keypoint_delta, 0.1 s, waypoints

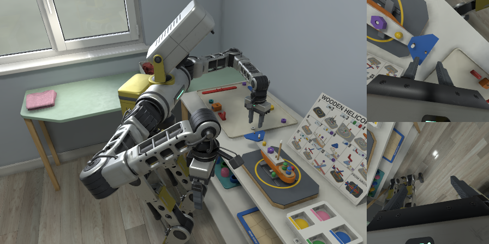R 34 578 524, 0 100 0, -34 0 -94, 110. L 308 764 1087, 1 100 0, -64 0 77, 44. Base. Camera 917, -2 57 82, 100 4 0

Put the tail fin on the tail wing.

R501500500 L497489541480499475518500529 B500500500
